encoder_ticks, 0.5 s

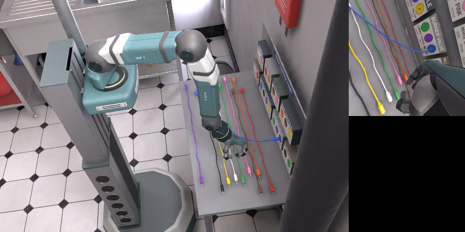R joints 22 69 109 -29 -44, 488 -190 96, -12 -40 -91, 95 20 -22, 10, tips 18 29 107, 18 64 108, 7 44 74. Torso joints 900. Camera 324 -976 1359, -4 64 -76, 99 -9 -13
2303,2836,3289,1714,1552,10,18,29,107,18,64,108,7,44,74,900

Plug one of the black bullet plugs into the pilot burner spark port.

2429,2930,3291,1561,1798,10,18,29,107,18,65,108,7,44,74,900
